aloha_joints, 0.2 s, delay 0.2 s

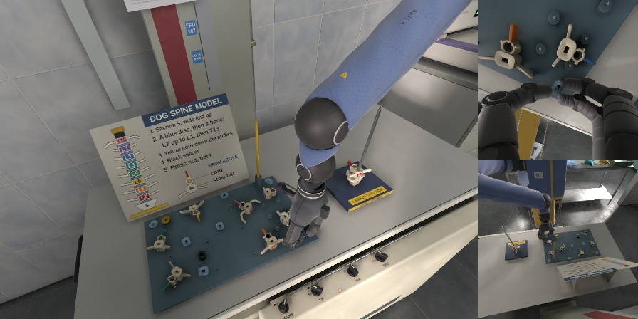R joints 110 26 -121 134 -62 -1 -98, 519 -80 18, 0 0 -100, 35 -94 0, 13, tips 0 -21 159, 15 18 160, -15 10 159. Torso joints 653. Base. Camera 264 183 616, 69 -27 -67, -44 -89 -9
[1.925, 0.447, -2.116, 2.331, -1.080, -0.022, -1.711, 0.08, 0.000, -0.021, 0.159, 0.015, 0.018, 0.160, -0.015, 0.010, 0.159, 0.653, 0.000, 0.000, 0.000]

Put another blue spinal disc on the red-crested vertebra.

[1.961, 0.453, -2.106, 2.344, -1.081, 0.013, -1.703, 0.00, 0.000, -0.017, 0.158, 0.015, 0.014, 0.159, -0.015, 0.008, 0.159, 0.655, 0.000, 0.000, 0.000]
